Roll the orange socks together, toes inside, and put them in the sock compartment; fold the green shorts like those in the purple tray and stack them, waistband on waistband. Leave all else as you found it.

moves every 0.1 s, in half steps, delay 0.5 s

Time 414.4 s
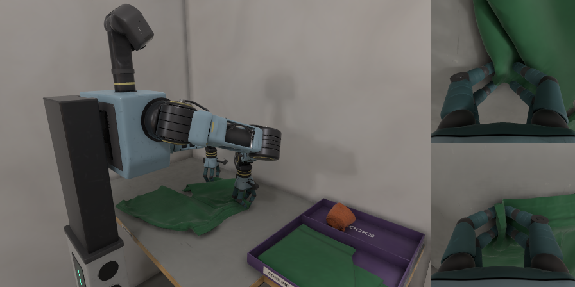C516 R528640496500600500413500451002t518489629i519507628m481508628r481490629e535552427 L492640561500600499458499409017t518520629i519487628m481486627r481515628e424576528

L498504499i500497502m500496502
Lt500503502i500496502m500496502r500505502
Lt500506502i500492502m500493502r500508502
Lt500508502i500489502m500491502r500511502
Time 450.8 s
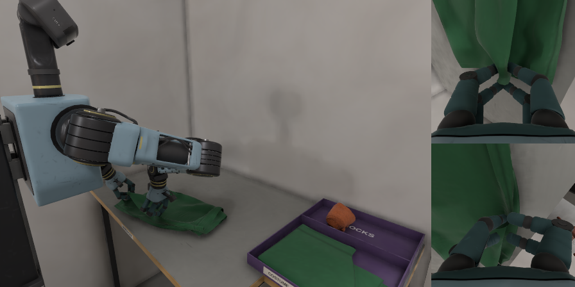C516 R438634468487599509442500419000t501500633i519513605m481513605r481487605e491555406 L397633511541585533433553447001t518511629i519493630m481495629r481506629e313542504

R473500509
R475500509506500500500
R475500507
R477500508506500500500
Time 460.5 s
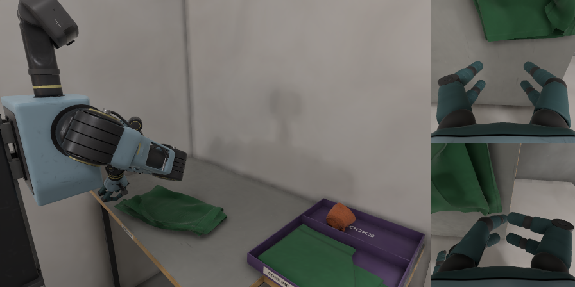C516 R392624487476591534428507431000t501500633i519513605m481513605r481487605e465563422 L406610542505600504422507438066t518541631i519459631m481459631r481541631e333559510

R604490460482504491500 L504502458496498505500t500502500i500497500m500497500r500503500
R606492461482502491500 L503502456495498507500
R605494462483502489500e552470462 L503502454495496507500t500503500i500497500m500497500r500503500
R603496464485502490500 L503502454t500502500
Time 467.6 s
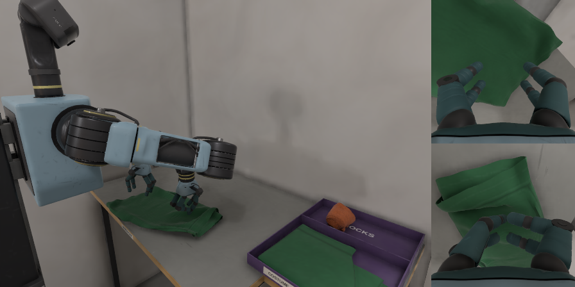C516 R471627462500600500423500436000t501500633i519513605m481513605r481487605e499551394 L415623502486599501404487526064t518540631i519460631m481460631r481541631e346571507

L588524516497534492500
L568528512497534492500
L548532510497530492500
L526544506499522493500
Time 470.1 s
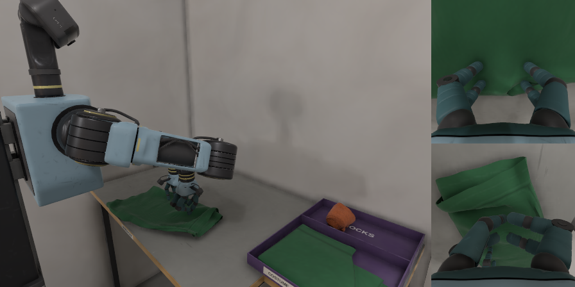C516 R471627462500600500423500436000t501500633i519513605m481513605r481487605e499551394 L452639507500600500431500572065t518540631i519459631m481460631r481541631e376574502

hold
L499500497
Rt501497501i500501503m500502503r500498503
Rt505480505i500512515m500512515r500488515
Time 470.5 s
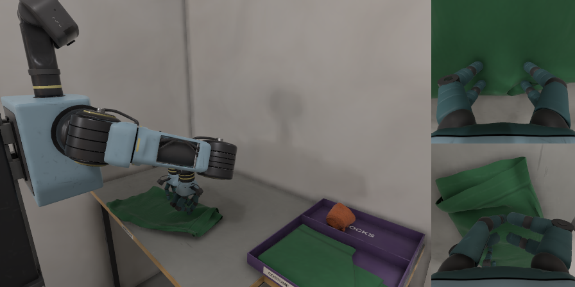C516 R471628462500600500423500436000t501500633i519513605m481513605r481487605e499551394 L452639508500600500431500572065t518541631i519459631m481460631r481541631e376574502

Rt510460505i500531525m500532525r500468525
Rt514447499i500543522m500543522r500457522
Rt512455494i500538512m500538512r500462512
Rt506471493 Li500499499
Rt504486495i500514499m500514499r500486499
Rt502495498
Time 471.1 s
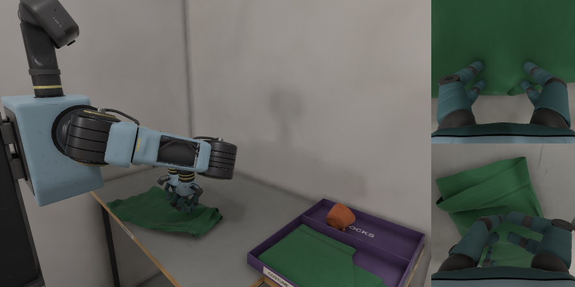C516 R471627462500600500423500436004t502495635i519515610m481515610r481485610e499551394 L452639507500600500431500572065t518541631i519460631m481460631r481541631e376574502

hold
R504498500500508500500t501502500i500499500m500499500r500501500
R513494501501522498500i500499500m500499500r500501500 Lm500499501
R521492502501536496500t500503501i500495502m500495502r500505502
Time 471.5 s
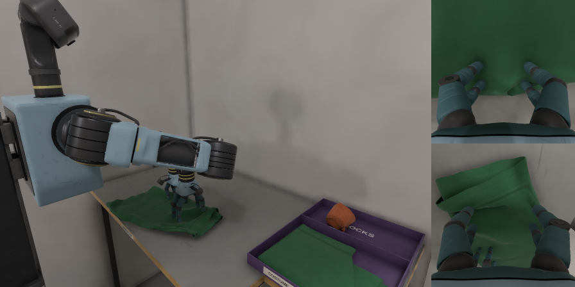C516 R471627462500600500423500436103t516439633i519558632m481558632r481441632e499551394 L452639507500600500431500572065t518541631i519460631m481460631r481541631e376574502

R525490503501544496500t500511503i500482504m500482504r500518504 Li500500501
R526492504501548496500t500504501i500494502m500494502r500506502 Lm500499500
R526492504501548496500t500513502i500479503m500479503r500521503
R527494507501548496500t500499498i500504497m500504497r500496497
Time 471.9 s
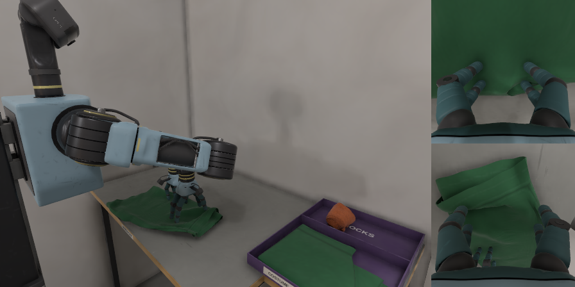C516 R471627462500600500423500437112t518435631i519565631m481565631r481435631e499551394 L452639507500600500431500572065t518541631i519459631m481460631r481541631e376574502

R526494506501548496500t500499498
R525496508502548494500t500498497i500507496m500507496r500493496
R522496509502548494500t500503500i500497500m500497500r500503500 Lt501500501
R523498511500548494500t500514501i500480501m500480501r500520501
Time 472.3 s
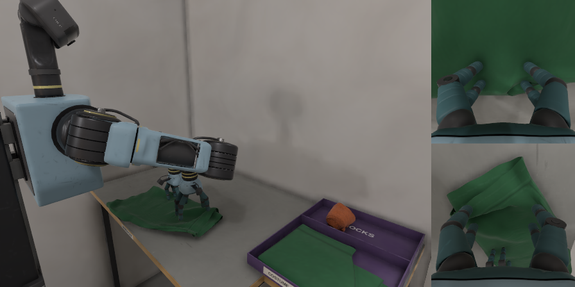C516 R475626463502600500411502455095t519443633i519554634m481554634r481446634e499551393 L452639507500600500431500572065t518541631i519459631m481459632r481541631e376574502

R522498511500548496500t500505501i500495501m500495501r500505501 Lm500499499
R521498513500548496500t500511500i500485500m500485500r500515500
R518498514500546496500t500497499i500506498m500506498r500494498 Li500501500m500501500r500499500
R519500516500546496500t500500499i500501499m500501499r500499499 Lt499497499i500507499m500507500r500493499
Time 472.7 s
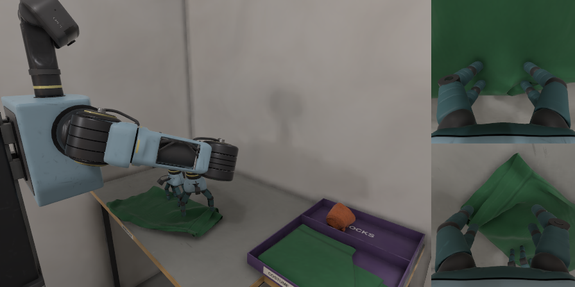C516 R480625464504600500402504481095t519444631i519555632m481555632r481445632e499552393 L452639507500600500431500572065t518541631i519459631m481459632r481541631e376574502

R520502514500548496500t500497499i500506498m500506498r500494498 Lt499493499i500513499m500513500r500487499
R519504516500548496500t500502499i500498499m500498499r500502499 Lt500491499i500514499m500514499r500486499
R519504516498548495500t500508500i500488499m500488499r500512499 Li500510499m500510499
R519506516498548495500t500504500i500494500m500494500r500506500 Lt500494499i500506499m500507499
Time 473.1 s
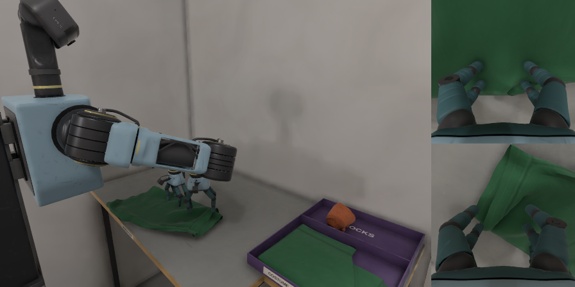C516 R483625466507600499401507509074t519454632i519544633m481544633r481456633e498552394 L452639507500600500431500572065t519541632i519459631m481459631r481541631e376574502

R519506516498548495500t500514499i500481498m500481498r500519498 Lt500495500r500497500
R517508516498546495500t500501500i500502500m500502500r500498500 Li500502500
R519510516498546495500 Lm500502500r500499500
R514518514500538496500
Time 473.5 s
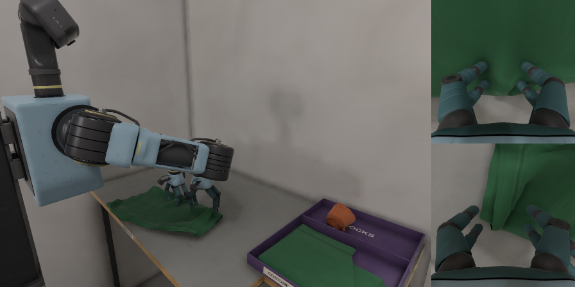C516 R487625469508600496407509535076t519453631i519546631m481546631r481454631e497553397 L452639507500600500431500572050t519535631i519469631m481468631r481531631e376574502

R510530508501526498500
R506538502501512498500 Lm500501500
R503540499
R504532495
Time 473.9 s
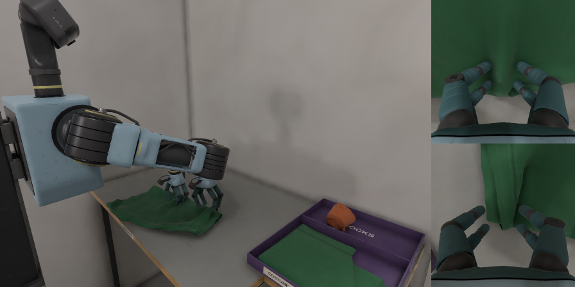C516 R490627472509599492420512559052t519464631i519532631m481532631r481468631e494554402 L452639507500600500431500572039t519529631i519473630m481473630r481526630e376574502

R505522493 Lr500501500
R508510490 Li500500501m500500501
R511506483
R515504478
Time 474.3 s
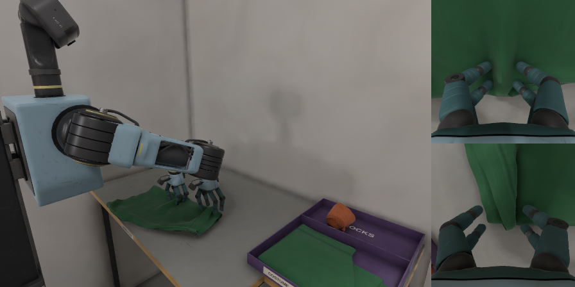C516 R492631474509599490432514572064t519460631i519540631m481540631r481460631e491556405 L452639507500600500431500572038t519529631i519474630m481473630r481526630e376574502

R521502474 Lm500501500
R523502475
R521500474
R520500476m500498500
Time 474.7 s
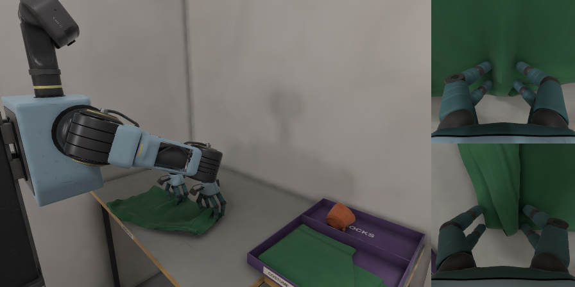C516 R493635473509599490432514572064t519460631i519540631m481541631r481460631e490558405 L452639507500600500431500572039t519529631i519474630m481473631r481526630e376574502

R520500476m500497500
R520500476
R520500476i500498500
R520500476m500496500
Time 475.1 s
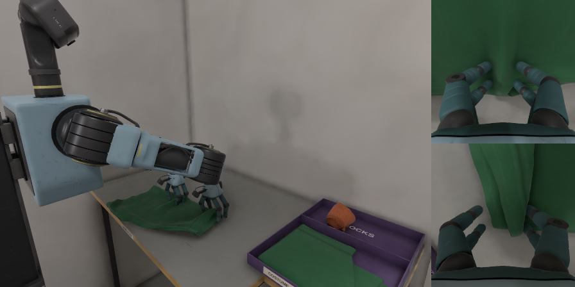C516 R496636470510599490432514572065t519460631i519540631m481542631r481460631e492558402 L452639507500600500431500572039t519528631i519473631m481472631r481527630e376574502

R518498477
R520498476i500497500m500495500
R520496478
R517498479i500497500m500494500
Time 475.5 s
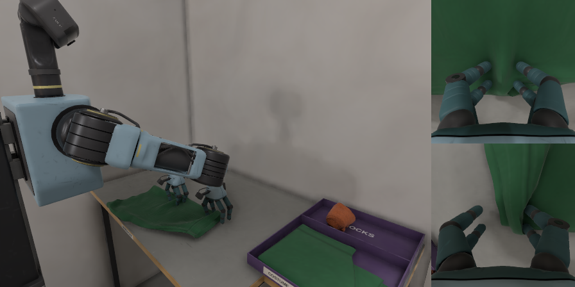C516 R500636466509599490432513572066t519460631i519542631m481542631r481460631e494557398 L452639507500600500431500572039t519528631i519473631m481472631r481527630e376574502

Rm500493500
Rm500493500
Ri500499500m500493500
Ri500501500m500495501
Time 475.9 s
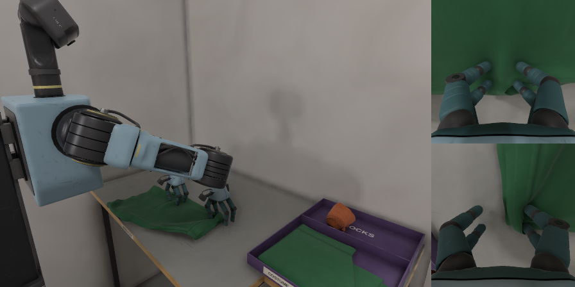C516 R503636463509599491432513572066t519460631i519542631m481543631r481460631e496557395 L452639507500600500431500572039t519528631i519473631m481472631r481527630e376574502

R498498499m500498501
hold
Rm500501500
Rm500502500
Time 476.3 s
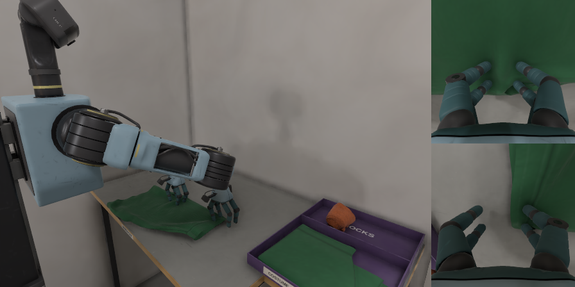C516 R505636460509599490432513572064t519460631i519540631m481540631r481460631e497557393 L452639507500600500431500572039t519528631i519473631m481472631r481527630e376574502

R499498502
Rm500502500
Rm500503499
hold
Rm500502500
Rm500501500
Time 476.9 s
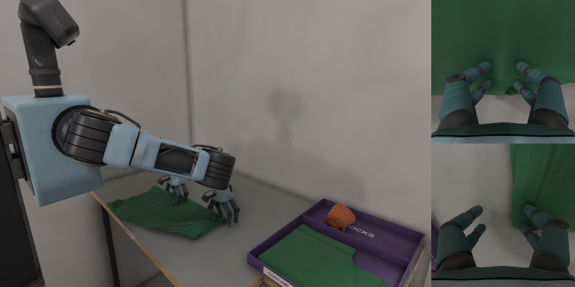C516 R505636460510599490432514572064t519460631i519540631m481537632r481460631e497557393 L452639507500600500431500572039t519528631i519473631m481472631r481527630e376574502

R497494497 L498500499
R489474496502500501500 L498494499m500501500
R479452494503500503500 L498488499t500501500i500499500m500499500r500502501
R468442494505500504500e518474481 L498486499500502500500i500498500
R461448491504500506500 L498488499t500503500i500496500m500497500r500504500
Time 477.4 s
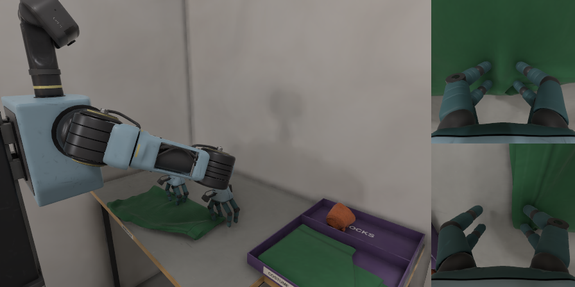C516 R505636461510599490432514572064t519460631i519540631m481540631r481460631e497557393 L452639507500600500431500572039t519528631i519473631m481472631r481527630e376574502

R452466491 Lt500502500r500503500
R443480492502500505500 L499496497t500503500i500496500m500496500r500504500
R429490493503500503500
R418494495503500503500 Lt500504500i500496500m500496500r500504500
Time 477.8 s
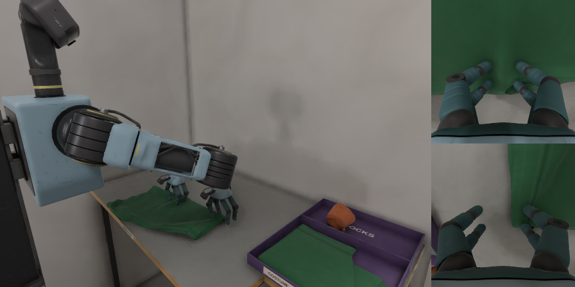C516 R503631460509599491432512572064t519460631i519540631m481540631r481460631e498556392 L452638507500600500431500572039t519528631i519473631m481472631r481527631e376574502

R403494496505500504500
R393494498504500506500 Lt500504500i500496500m500496500r500504500
R381496502504500506500
R375496506504500506500 Lt500504500i500496500m500495500r500504500
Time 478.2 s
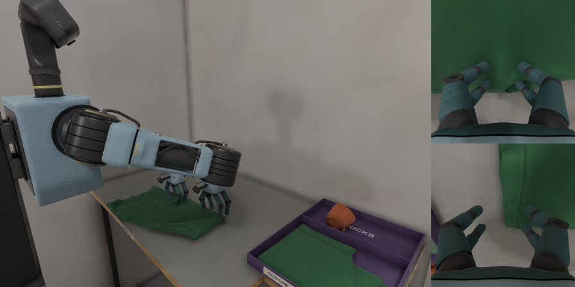C516 R496626459506600493431509572064t519460631i519540631m481540631r481460631e500553389 L452637507500600500432500573046t519531631i519469631m481469631r481531631e376574502

R371496511505500504500
R371498515505500504500 Lt500504500i500495500m500495500r500505500
R376498519504500506500e450558540 Lm500497500
R382498526504500506500e428582534 L499498497
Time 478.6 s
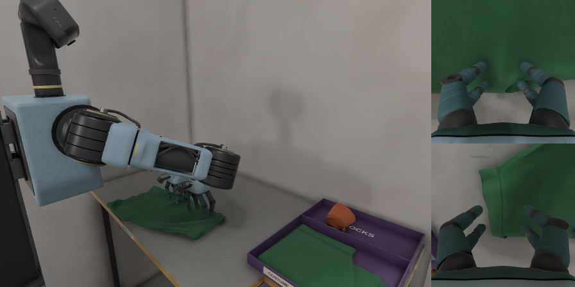C516 R480625459504600496431506572064t519460631i519540631m481540631r481460631e500554389 L452637507500600500432500573054t519535631i519465631m481465631r481535631e376574502

R387500535e411592535 Lr500501500
R392504545e400578544
R392508554502500501500e399558554
R395512557e399538559
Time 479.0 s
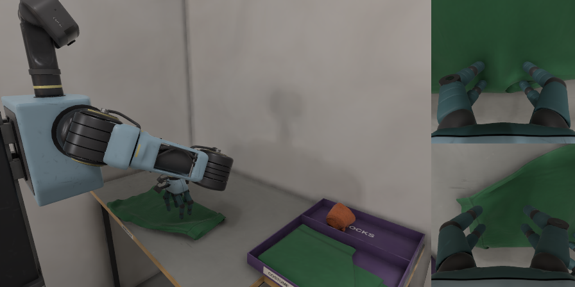C516 R459624461502600498431503573064t519460631i519540631m481540631r481460631e496558394 L452637507500600500432500573062t519539631i519461631m481461631r481539631e376574502

R405516555e409522556
R419522547
R438524536 L499500497
R458530524
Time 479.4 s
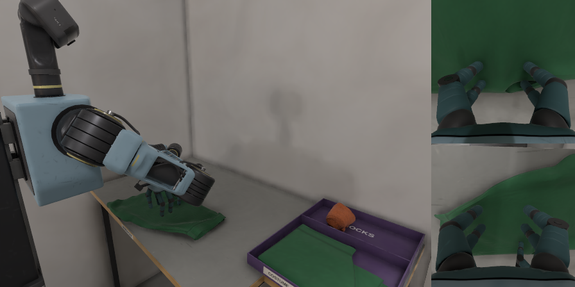C516 R441625467500600499431501573064t519460631i519540631m481540631r481460631e483571401 L452636507500600500432500573064t519540631i519460631m481460631r481540631e376574502

R478542511 L501502498
R492552503
R500544500
hold
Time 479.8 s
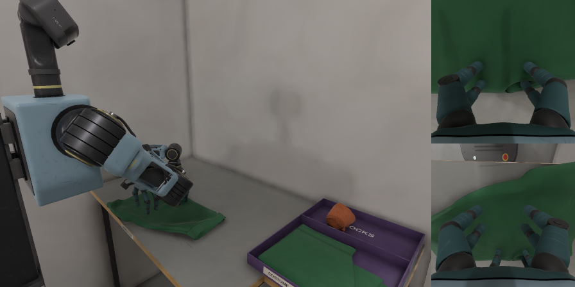C516 R425628475500600499431501573064t519460631i519540631m481540631r481460631e467576410 L452637507500600500432500573064t519540631i519459631m481460631r481540631e376574502

R501508498
hold
hold
hold
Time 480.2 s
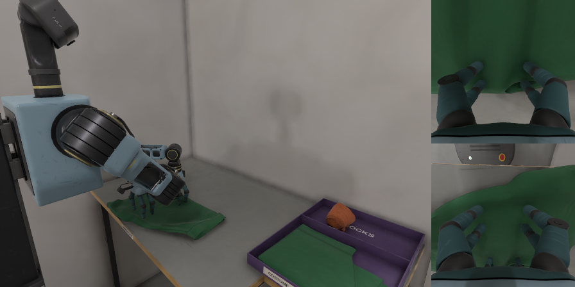C516 R421635478500600499431501573064t519460631i519540631m481540631r481460631e461577413 L452637507500600500432500573064t519540631i519459631m481460631r481540631e376574502

hold
hold
R501500496
hold
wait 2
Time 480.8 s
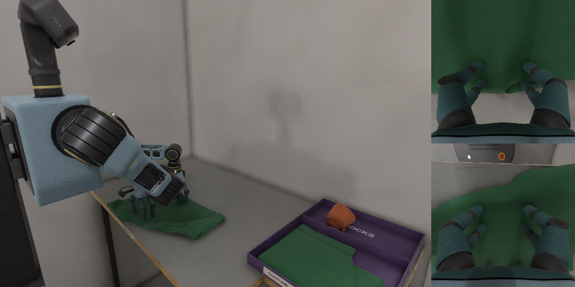C516 R421637478500600500431500573064t519460631i519540631m481540631r481460631e461577412 L452637507500600500432500573064t519540631i519459631m481460631r481540631e376574502

R499502497 L499502497
R499506497 L499506497
R499508497 L499508497
R499508497 L499508497
L499506497
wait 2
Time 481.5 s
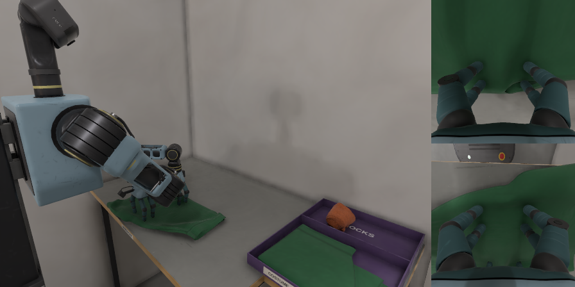C516 R422637478500600500431500573064t519460631i519540631m481540631r481460631e461577412 L452637507500600500432500573064t519540631i519459631m481460631r481540631e376574502

hold
R501502498
L501502498
R501504498 L501504498m500499500
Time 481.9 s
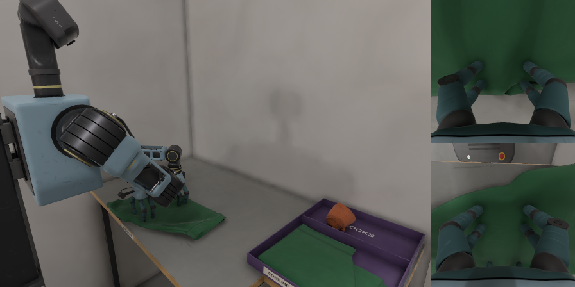C516 R421638478500600500431500573064t519460631i519540631m481540631r481459631e460578412 L452639507500600500432500573065t519540631i519459631m481460631r481540631e376574502

hold
R501504498 L499504497
R501504498m500501500 Lt499500501
Rt500504500i500494500m500495500r500505500 Lt500496500i500505500m500505500r500495500
Rt500510499i500485499m500485499r500515499 Lt500490499i500514499m500514499r500486499
R501504498t500515498i500477497m500477497r500523497 L501506498t500485498i500522497m500523497r500478497
R501506498t500513498 Lt500486498i500521496r500480496
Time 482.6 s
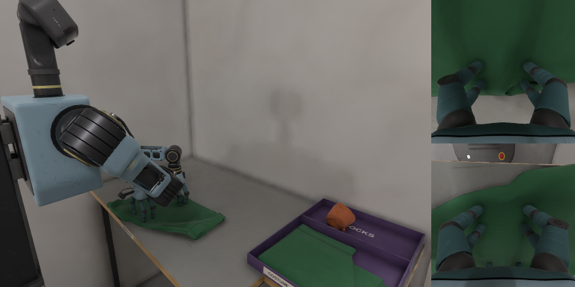C516 R422639478500600500431500572065t519460631i519540631m481540631r481459631e460578412 L452639507500600500432500573065t519540631i519459631m481460631r481540631e377574502

Rt500507499i500489498m500489498r500512498 Lt500492499i500512498m500513498r500488498
Rt500498501i500503501m500502501r500498501 Lt500502501i500498501m500498501r500502501
R499502497t500491502i500513502m500513502r500488502 L499502497t500509502i500487503m500487502r500513503
Rt500489502i500516502m500516502r500485502 Lt500511502i500484502m500484502r500516502
Rt500490501i500515502m500516502r500485502 Lt500511501i500484501m500484501r500515501
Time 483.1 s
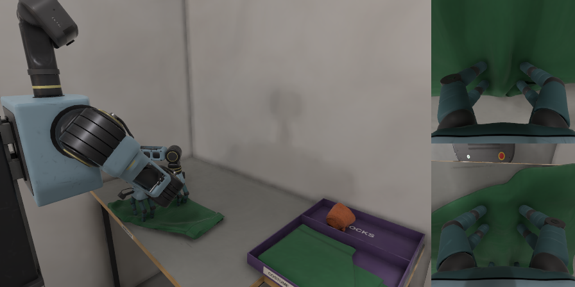C516 R422639478500600500431500573045t519468630i519530630m481530630r481469630e460578412 L452639507500600500432500573046t519532630i519469630m481469630r481530630e377574502

Rt500493500i500512501m500513501r500488501 Lt500508501i500487501m500487501r500512501
Rt500495500i500510500m500510500r500490500 Lt500506500i500490501m500490501r500509500
Ri500507500m500507500
Rt500504500i500495500m500495500r500505500 Lt500496500i500506500m500507500r500493500
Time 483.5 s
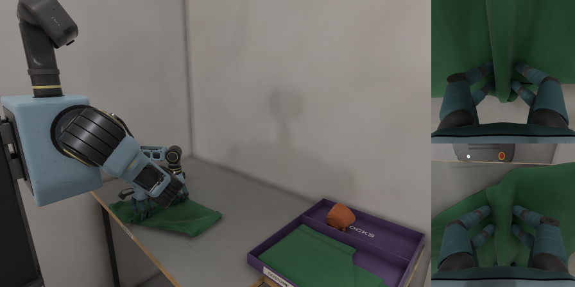C516 R422639478500600500431500573036t519472630i519524630m481523629r481476630e460578412 L452639507500600500432500573035t519528630i519476630m481477629r481524630e377574502

Rt500514498i500479497m500479497r500521497 Lt500485498i500522497m500522497r500478497
Rt500522496i500467492m500467492r500533492 Lt500477496i500534492m500534492r500466492
Rt500522495i500467490m500467490r500533490 Lt500477495i500533490m500533490r500468490
Rt500514497i500481494m500481494r500520494 Li500519494m500520494r500481494
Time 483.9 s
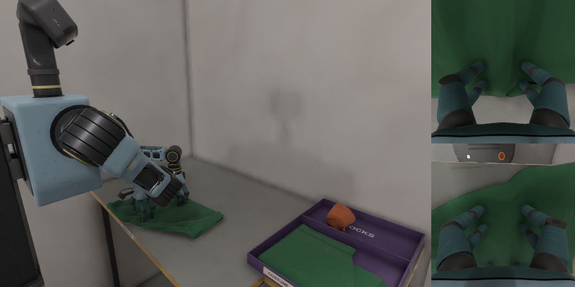C516 R421639478500600500431500573060t519462631i519538631m481538631r481463631e460578412 L452639507500600500432500573060t519538631i519462631m481462631r481539631e377574502

Rt500506500i500494500m500493500r500507500 L498502499t500494500i500506500m500506500r500494500
R500502496t500501502i500501503m500498502r500502502 L499502497t500498502i500499502m500501502r500499502
R500504496t500500502i500502503m500501503r500499503 L499504497t500500502i500498502m500499502r500501502
Ri500502502m500502502r500498502 Li500498502m500498502r500501502
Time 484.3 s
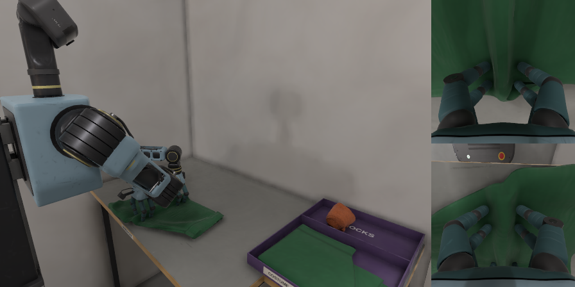C516 R421639478500600500431500573033t519474629i519523629m481523629r481477629e460578412 L452639507500600500432500573032t519526629i519478629m481477629r481523629e377574502

Rt500500501i500502502m500502502r500498502 Lt500501501i500498502r500501502
R501506498t500499501i500503502m500503502r500497502 Lt500502501i500497502m500497502r500502501
Rt500494501i500509502m500508502r500491502 Lt500507501i500491502m500491502r500508501
R501506498t500488501i500515502m500514502r500484502 L500506500t500513502i500484503m500484503r500514502
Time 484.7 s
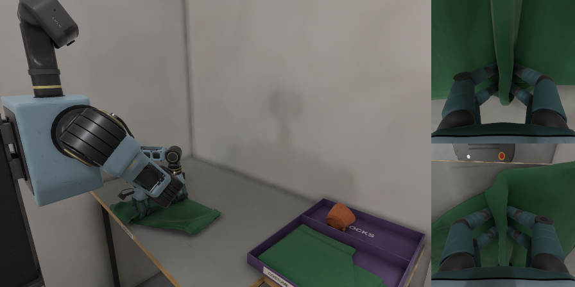C516 R422639478500600500431500573010t518484629i519510627m481511627r481489627e460578412 L452639507500600500432500573009t519515628i519490627m481489627r481512627e377574502

Rt500487501i500516502m500516502r500483502 Lt500514502i500483502m500483502r500515502
R501506498t500489500i500515501m500515501r500484501 L500506500t500512501i500484501m500484501r500514501
Rt500492501i500513501m500513501r500487501 Lt500509501i500487501m500486501r500511500
R503504499t500494501i500511501m500510501r500489501 Lt500507501i500489501m500489501r500508500
Ri500509501m500509501r500491501 L498506499m500491501
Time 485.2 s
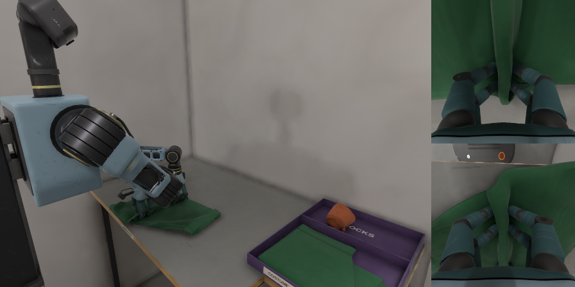C516 R421639478500600500431500572018t518481630i519516630m481516630r481485629e460578412 L452639507500600500432500573017t519518629i519485629m481485629r481517630e377574502

R501506498t500503500i500496500m500496500r500504500 Lt500497500i500505500m500505500r500494500
Rt500513497i500480496m500480496r500520496 L498506499t500487497i500521496m500521496r500479496
R501506498t500521494i500468490m500468490r500532490 Lt500479494i500533490m500533490r500468490
Rt500521493i500469488m500468488r500532488 Lt500479493i500531488m500531488r500469488
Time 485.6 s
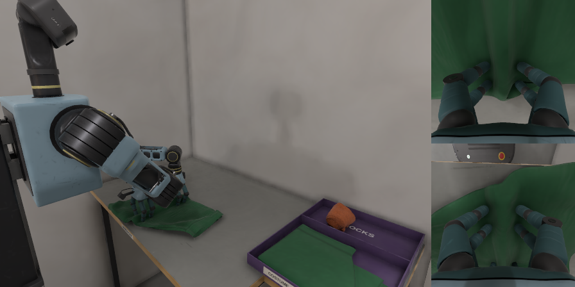C516 R421639478500600500431500572044t518469631i519529631m481529631r481471630e460578412 L452639507500600500432500573044t519531631i519470631m481470630r481531631e377574502

R501502498t500513496i500481493m500481493r500519493 Lt500487496i500518493m500518493r500482493
R499500497t500505500i500496500m500493499r500507499 Lt500495501i500505500m500506499r500493499
R499502497t500501502i500501502m500497501r500502501 L499502497t500499502i500500502m500502501r500498501
R499504497t500500502i500502503m500499501r500500502 Lt500501502i500498502m500500502r500500502
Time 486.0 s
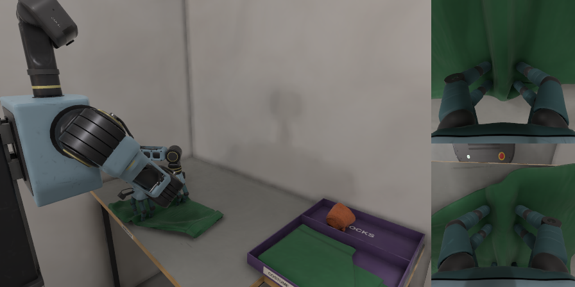C516 R421639478500600500431500572031t518475630i519522630m481523630r481477630e460578412 L452639507500600500432500573030t519525630i519478630m481478629r481522630e377574502

Ri500503502m500500501r500499502 Li500498502m500499502r500501502
Rt500499501i500503502m500501501r500498502 L501506498t500501502i500497502m500498502r500501502
Rt500498501i500504502m500502501r500497502 Lt500502502i500497502m500497502r500502501
Rt500495501i500507502m500506502r500493502 Lt500505502i500493502m500493502r500506501
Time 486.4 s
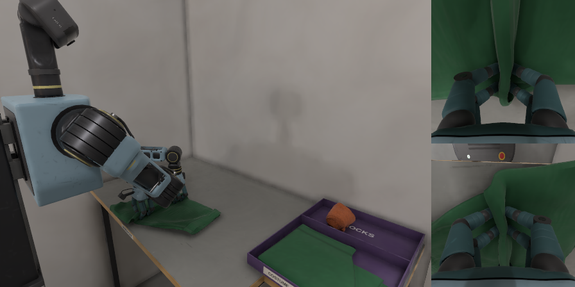C516 R422639478500600500431500572006t518486628i519508626m481511627r481490626e460578412 L452639507500600500432500573006t519514628i519491627m481490627r481511627e377574502

R501506498t500492502i500512503m500511503r500489503 L498506499t500508501i500489502m500489502r500510501
Rt500492501i500512502m500511502r500488502 Lt500509501i500488502m500488502r500510501
Rt500493501i500512502m500511502r500488502 Lt500509501i500489502m500489502r500509501
R501506498t500495501i500511502m500510502r500489502 Lt500508502i500491502m500490502
Rt500496501i500509501m500509501r500490501 Li500492501r500505501
Ri500508501m500508501r500491501 Lt500505501i500493501m500492501
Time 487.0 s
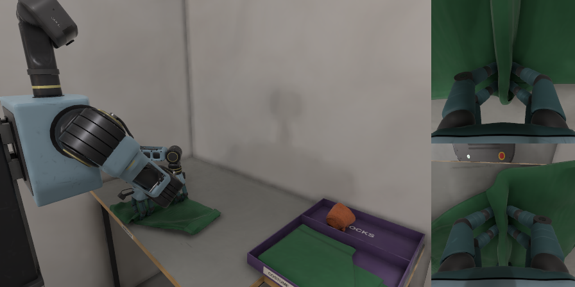C516 R421639478500600500431500572012t518484629i519512629m481513629r481488629e460578412 L452639507500600500432500573011t519515630i519487629m481487629r481514630e377574501

R501506498t500502500i500497500m500496500r500503500 L498506499t500498500i500503500m500503500r500496500
Rt500511497i500483495m500482495r500517495 Lt500490497i500517496m500516496r500484496
R501504498t500518493i500472489m500471489r500528489 Lt500482494i500528490m500527490r500473490
Rt500519493i500471487m500471487r500529487 Lt500481493i500528488m500528488r500472488
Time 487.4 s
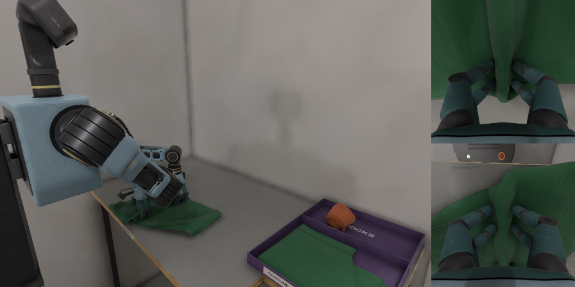C516 R421639478500600500431500572029t518476631i519522630m481522630r481479630e460578412 L452639507500600500432500573029t519523630i519478630m481478630r481524630e377574502

R501502498i500482492m500481491r500519492 L501502498t500487496i500518492m500518492r500482492
Rt500506499i500492498m500489496r500510497 Lt500494499i500509497m500510497r500490497
R499504497t500503501i500496500m500493499r500505500 L501504498t500497501i500504500m500505500r500494499
Rt500501501i500499501m500496500r500502501 Lt500499501i500502501m500502501r500497500
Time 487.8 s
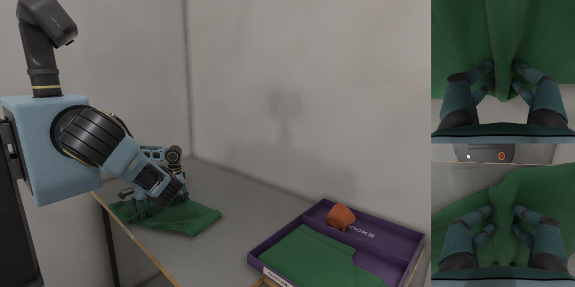C516 R421639478500600500431500572026t518478630i519521630m481521630r481480630e460578412 L452639507500600500432500573026t519522630i519479630m481479630r481521630e377574502

Rt500500501i500501501m500498500r500500501 Lt500499501i500500501m500501501r500499500
R501506498i500501501m500499501r500500501 Lt500500501i500500501m500499501r500500501
Rt500500501i500502501m500500501r500499501 Li500499501
Rt500498501i500504502m500503501r500496502 Lt500502501i500496501m500496501r500502501
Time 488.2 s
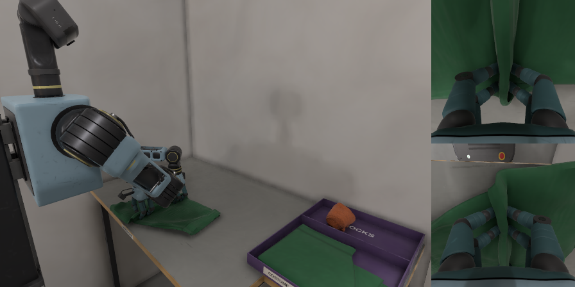C516 R422639478500600500431500572005t518487627i519508626m481511627r481491627e460578412 L452639507500600500432500573005t519513628i519491627m481491627r481511628e377574502

R501506498t500496502i500507503m500506502r500493503 L498506499t500504501i500493502m500493502r500504501
Ri500508502m500507502r500492502 Lt500505501i500493502m500493502r500505501
R501504498t501496501i500508502m500507502r500492502 L498506499t500505501i500493502m500493502r500505501
Rt501496501i500508502m500506502r500492502 Lt500505501i500493501m500493502r500504501
Rt500501500i500498500m500499500r500501500 Lt500499500i500502500m500501500r500497500
